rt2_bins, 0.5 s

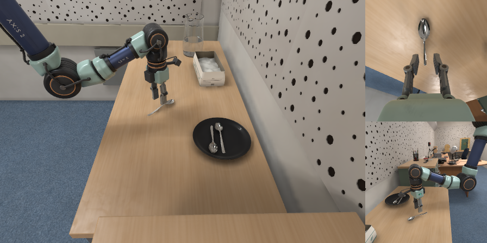R 363 123 790, 1 0 -100, 69 -72 1, 35. Base. Camera 424 -544 1274, 4 74 -67, 100 -3 2

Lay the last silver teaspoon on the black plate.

0 127 129 121 128 128 126 162 128 128 128
